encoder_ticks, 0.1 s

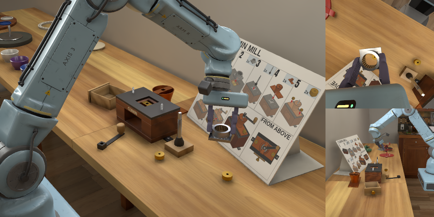R joints -3 31 -16 98 -41 85 -70, 500 -136 164, -37 -32 -87, -66 75 0, 43. Torso joints 516. Base. Camera -148 -772 672, 55 70 -45, 79 -61 1
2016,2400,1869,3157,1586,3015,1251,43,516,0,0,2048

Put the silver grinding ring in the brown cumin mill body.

1992,2419,1857,3100,1612,3146,1317,34,516,0,0,2048
